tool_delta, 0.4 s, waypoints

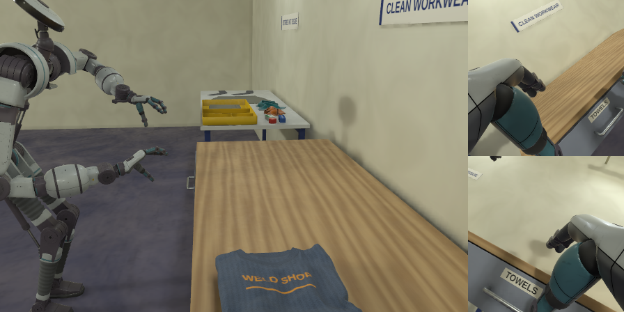R -379 619 1892, 79 49 38, 44 -87 20, 119, tips 21 -13 152, 30 127 154, 6 130 154. L -442 437 2195, 52 82 -23, -75 57 34, 119, tips 21 14 152, 30 -129 154, 5 -130 155. Base. Camera 1417, 0 29 96, 100 0 0

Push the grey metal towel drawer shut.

R472502435500500500500t500499500i500502499m500500500 L500500500500500500500t500499500i500500500m500500500 B500500500
